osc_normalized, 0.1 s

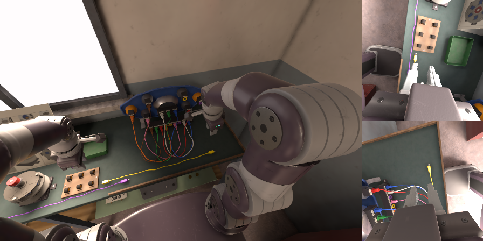R 344 -262 209, 11 -20 -97, -99 0 -12, 25. L 339 261 205, 11 21 -97, 99 0 12, 25. Base. Camera 18 -25 695, 64 -19 -75, -29 -96 0

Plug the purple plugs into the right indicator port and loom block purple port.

[-0.005, 0.001, 0.002, 0.000, 0.000, 0.000, 0.48, -0.005, 0.001, 0.001, 0.000, 0.000, 0.000, 0.47, -0.039, 0.175, 0.000]
